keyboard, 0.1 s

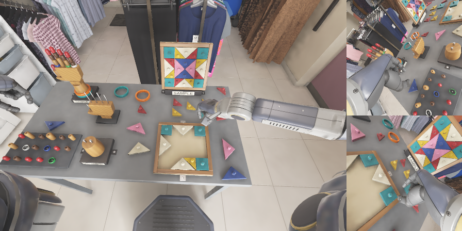R 131 549 362, 1 100 0, -48 1 88, 15, tips 15 26 125, 15 68 126, 6 44 71, -10 40 65, -21 39 59. L -514 398 323, 0 100 0, -60 0 -80, 14, tips 15 -27 124, 15 -68 125, 7 -44 74, -10 -40 66, -21 -39 59. Base. Head 2 55. Camera 619, 0 82 57, 100 0 0

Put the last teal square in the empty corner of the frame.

R> d8 f2 w19 q3 middle 1 0 1
